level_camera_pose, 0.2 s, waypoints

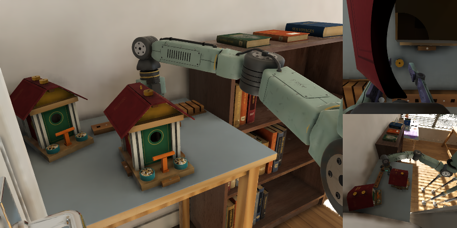R -70 382 792, 6 99 -11, -89 0 -45, 42. Base. Camera 432, -2 41 91, 100 4 0
R482596448506599489411500455042 B500500500

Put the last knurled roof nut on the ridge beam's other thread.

R483597448506599489411500455042
